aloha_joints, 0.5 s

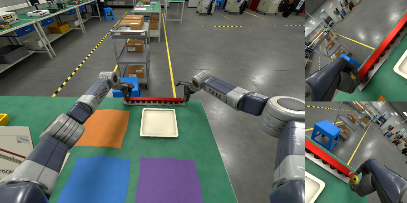R joints 24 84 -99 47 72 -47 34, 724 -204 72, 0 1 -100, 100 -2 -1, 13, tips 15 28 124, 15 66 125, 7 45 62, -10 43 56, -22 42 51. L joints 11 71 -53 28 56 -52 -11, 749 153 56, 0 -1 -100, -94 34 0, 0, tips 15 -38 122, 20 -47 121, 7 -45 63, -10 -43 56, -22 -42 51. Torso joints 524. Base. Head 0 43. Camera 118 -1 610, 73 0 -68, 0 -100 0
[0.193, 1.243, -0.921, 0.489, 0.978, -0.915, -0.198, 0.00, 0.015, -0.038, 0.122, 0.020, -0.047, 0.121, 0.007, -0.045, 0.063, -0.010, -0.043, 0.056, -0.022, -0.042, 0.051, 0.425, 1.473, -1.734, 0.825, 1.264, -0.815, 0.595, 0.13, 0.015, 0.028, 0.124, 0.015, 0.066, 0.125, 0.007, 0.045, 0.062, -0.010, 0.043, 0.056, -0.022, 0.042, 0.051, 0.524, 0.000, 0.000, 0.000, 0.000, 0.749]

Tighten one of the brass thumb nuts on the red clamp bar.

[0.174, 1.231, -0.827, 0.472, 0.898, -0.928, -0.221, 0.26, 0.015, -0.021, 0.124, 0.014, -0.079, 0.125, 0.007, -0.043, 0.074, -0.010, -0.040, 0.066, -0.021, -0.039, 0.058, 0.421, 1.471, -1.734, 0.818, 1.266, -0.813, 0.590, 0.00, 0.017, 0.037, 0.122, 0.017, 0.057, 0.123, 0.007, 0.045, 0.063, -0.010, 0.043, 0.055, -0.021, 0.042, 0.051, 0.524, 0.000, 0.000, 0.000, 0.002, 0.750]
